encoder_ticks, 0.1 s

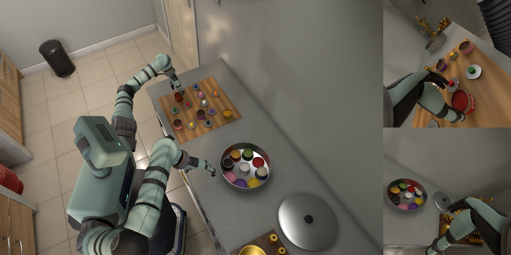R joints 143 46 -88 109 -110 97 -117, 404 21 367, 0 0 -100, 100 0 0, 81, tips 13 -10 103, 18 89 104, 3 90 105. L joints -27 66 51 70 144 -116 -45, 208 671 82, 0 0 -100, -75 66 0, 64, tips 13 -1 105, 18 -77 105, 3 -77 105. Torso joints 228. Base. Camera 489 -365 1232, -12 55 -82, 99 8 -9
3680,2571,1043,3283,796,3153,712,81,13,-10,103,18,89,104,3,90,105,1736,2793,2633,2842,3685,728,1541,64,13,-1,105,18,-77,105,3,-77,105,228,0,0,2048

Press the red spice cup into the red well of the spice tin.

3680,2570,1043,3282,796,3153,712,81,13,-10,103,18,89,104,3,90,105,1745,2784,2624,2840,3670,734,1531,64,13,-1,105,18,-78,105,3,-77,105,228,0,0,2048
